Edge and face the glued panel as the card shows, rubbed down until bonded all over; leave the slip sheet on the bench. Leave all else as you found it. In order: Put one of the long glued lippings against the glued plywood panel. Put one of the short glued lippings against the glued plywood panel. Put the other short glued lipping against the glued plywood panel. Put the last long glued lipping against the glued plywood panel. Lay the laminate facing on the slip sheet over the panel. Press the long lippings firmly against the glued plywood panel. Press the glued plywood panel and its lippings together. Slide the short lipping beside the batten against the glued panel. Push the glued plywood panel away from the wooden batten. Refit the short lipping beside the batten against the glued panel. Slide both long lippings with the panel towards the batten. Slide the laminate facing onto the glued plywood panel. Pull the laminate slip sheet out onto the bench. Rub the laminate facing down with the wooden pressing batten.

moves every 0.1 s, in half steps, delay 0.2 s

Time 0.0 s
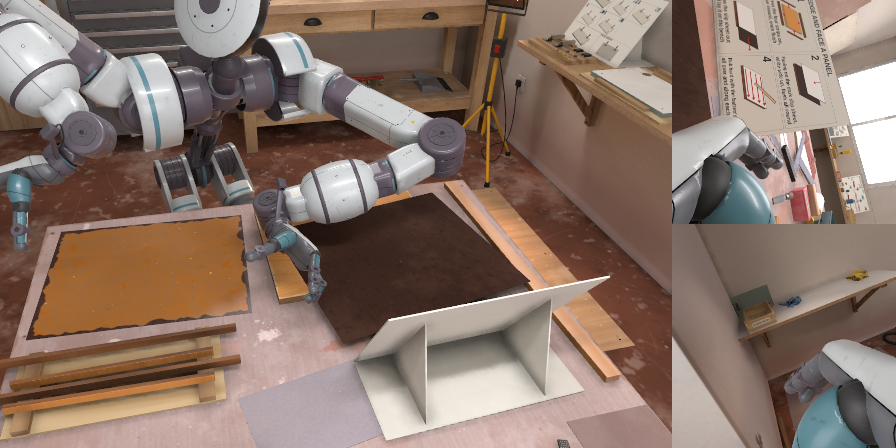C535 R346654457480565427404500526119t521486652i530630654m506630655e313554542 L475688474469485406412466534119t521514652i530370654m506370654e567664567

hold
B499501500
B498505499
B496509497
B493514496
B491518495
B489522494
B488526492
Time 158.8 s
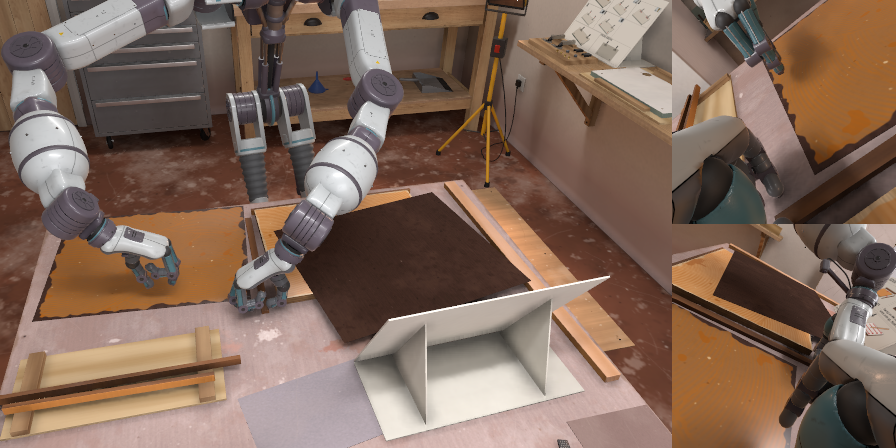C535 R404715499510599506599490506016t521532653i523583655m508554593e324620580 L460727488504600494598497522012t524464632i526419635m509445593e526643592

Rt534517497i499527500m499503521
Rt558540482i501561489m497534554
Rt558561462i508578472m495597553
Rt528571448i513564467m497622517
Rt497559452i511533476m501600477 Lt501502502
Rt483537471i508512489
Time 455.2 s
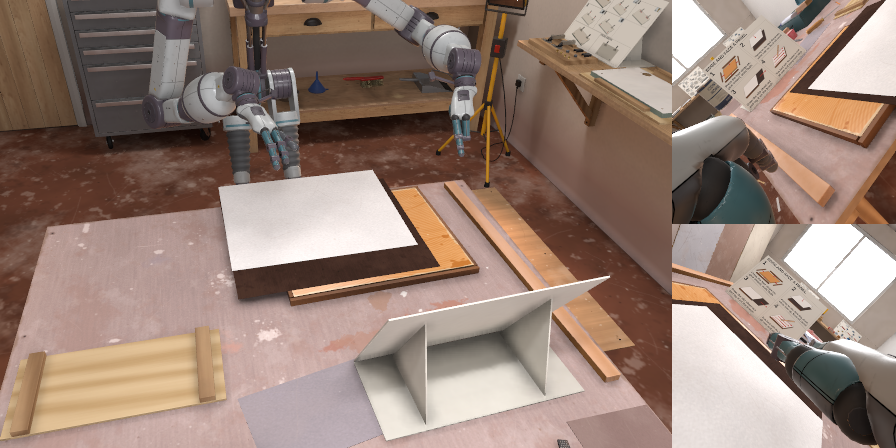C535 R454696605505593465545466417032t596600610i530662635m505642653e356704706 L598700645511598485511514598085t522514652i522370653m508446593e574653789

Rt433427522m503467449
Rt451458501i498490504
Rt482483496m500499494
Rt491491497
hold
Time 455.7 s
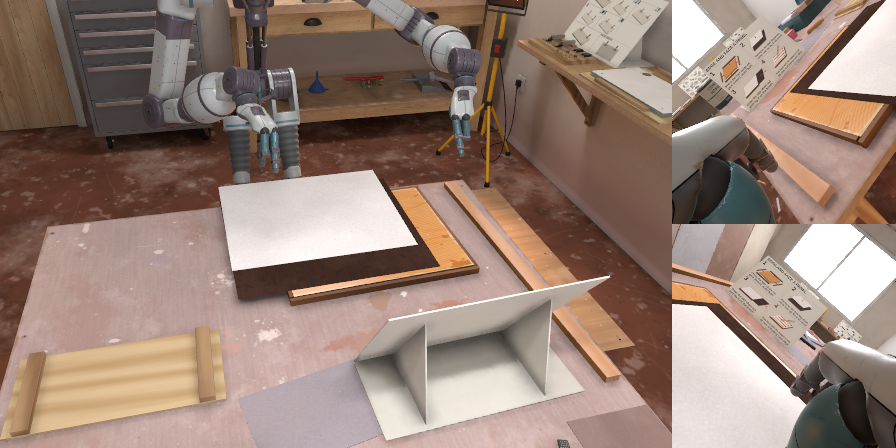C535 R454696605505593465545466417082t525490653i521629653m508555594e356704706 L598700645511598485511514598085t522514652i522370653m508446593e574653789

R501500502500498500500t498507501i500497501 L494500494500502500500t500497501i500510502
R506502506501496502500t499509501i500495501 L489500483501506502500t500495501i500511502
R512502514502492504500t500508501i500496501 L476502463503512501500i500509501
R520504521500486504500t500505500i500497501 L460504442505518502500t500496501i500506500
R526506527501480506500t500505500i500495501 L452502426506522503500t499495500i499505500
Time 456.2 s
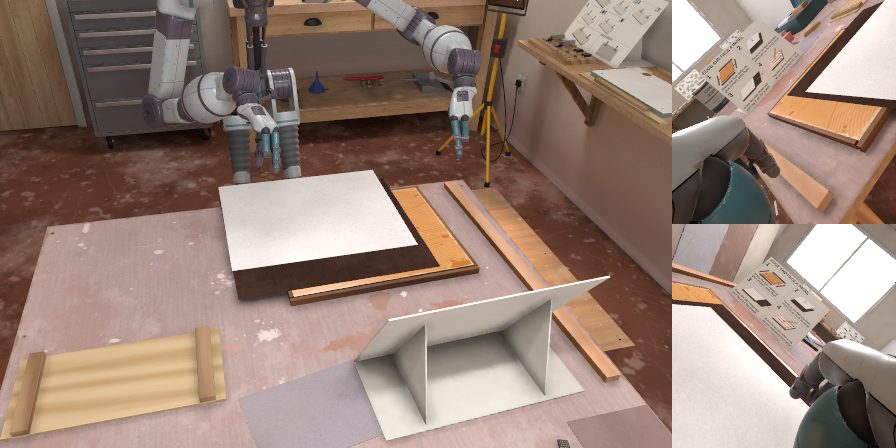C535 R456696607505594465549467419074t522495653i521625654m508555593e355704706 L593700639509599486517513598075t522509653i522382655m508446593e577652785

R530506534502476508500t500505500i500493501 L446502420506526503500t499494500i499505500
R532506539502474508500t500505500i500495500 L447502422506526503500i500505500e558472408
R532506539504474507500t500505500i500497499 L453502430505522504500t500495500i500505500e546476412
R532506535504476507500t500505500i500497500 L457502437505520504500t500495500i500505500e526496418
R532506535503476505500t500505500i500496500 L457502437505520504500t500495500i500505500e497540418
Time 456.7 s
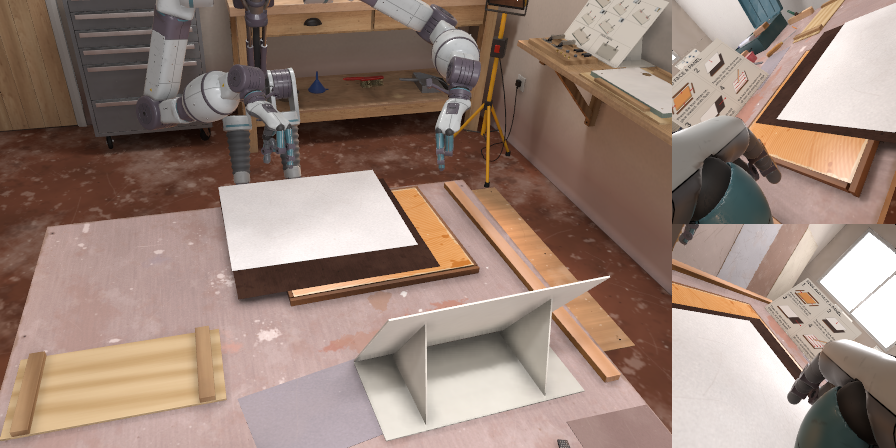C535 R465698617505594467568473432062t522503653i521617655m508555593e352703700 L580701619504599491538507592063t521501653i521390655m508446593e593645762

R531508538504476507500t500505500i500495500 L456504435505520504500t500495500i500505500e470582414
R531506538504474507500t500505500 L452504431505522504500t500495500i500505500e458592404
R535506540504472507500t500504500i500496500 L448502424505524504500t500495500i500505500e466566394
R540506545505470509500t500504500i500495500 L443500415506526503500t500495500i500505500e475540382
R543508547505468509500t500504500i500495500 L442502413506526503500t500495500i500505500
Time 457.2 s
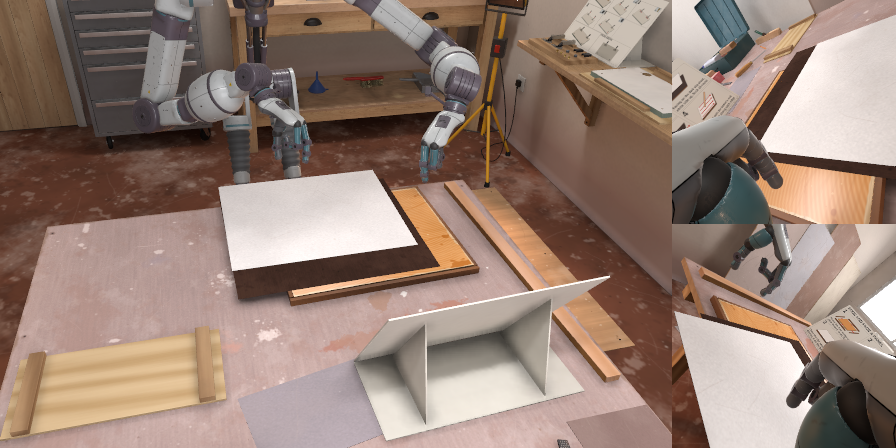C535 R474700628505595469584480450052t522510653i522610655m508555593e352703693 L566702600499600496557504582051t521494653i521398655m508446593e587661736

R543508547505466509500t500504500i500495500 L442504413506526503500t500495500i500505500
R542506548503468510500t500504500i500495500 L442502413506526503500t500495500i500505500
R542508548504468512500t500504500i500495500 L440502414506528503500t500495500i500505500
R543508547506468511500t500504500i500495500 L441504416506528503500t500495500i500505500
R542506545505468509500t500504500i500495500 L442504413506526503500t500495500i500505500
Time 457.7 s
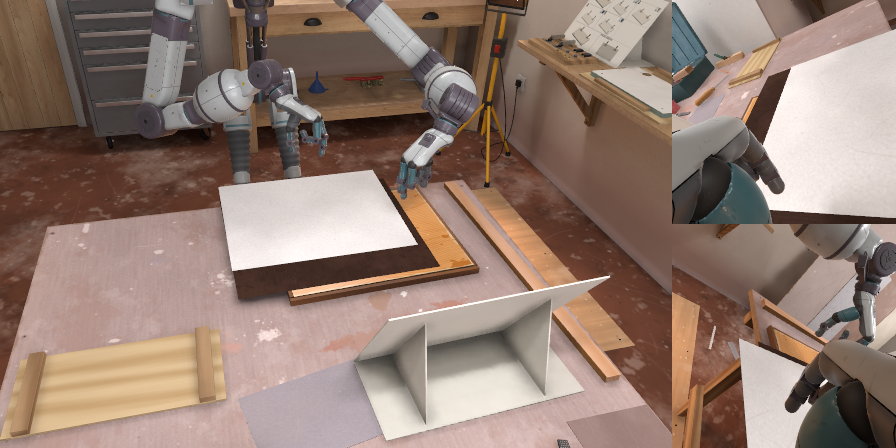C535 R485702641503596472597490477042t522516653i522602655m508555593e358703683 L550703576496600503576501565040t521486653i521405655m508446593e579666702

R541506546505468509500t500504500i500495500 L442504413506526503500t500495500i500505500
R537508544505470509500i500495500 L441502416506526503500t500495500i500505500
R532506535504476507500t500503500i500495500 L443502419505524502500t500496500i501505500
R527504529503482505500t500503500i500495500 L450502427505522502500t500496500i500505500
R518502520505486504500t500504500i500495500 L463500447503516501500t500495500i500505500
